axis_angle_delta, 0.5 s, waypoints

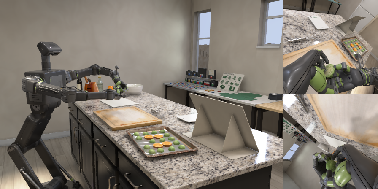R 540 204 218, 0 87 50, -10 50 -86, 18, tips 17 23 107, 18 68 108, 6 44 67, -10 41 59, -21 41 53. L 539 185 207, 0 -87 -50, -94 -17 29, 30, tips 15 -15 107, 16 -78 107, 7 -43 71, -10 -40 63, -22 -40 56. Base. Camera 1184 -1632 534, -24 95 -18, 97 25 0

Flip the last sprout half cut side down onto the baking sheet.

right position: 1.0 -6.6 -2.5; rotation: -0.60 -0.69 0.40 6.6; gripper: 1.4; thumb: 0.0 0.1 -0.1; index: 0.0 -0.5 -0.2; middle: 0.0 0.0 0.0; ring: -0.1 0.0 0.1; little: 0.0 0.0 0.0
left position: -0.5 2.7 1.2; rotation: 0.89 -0.07 -0.45 0.5; gripper: 3.0; thumb: 0.0 -0.1 0.0; index: 0.0 0.1 0.0; middle: 0.0 0.0 0.3; ring: 0.0 0.0 0.3; little: 0.0 0.1 0.3
base: 0.0 0.0 0.0
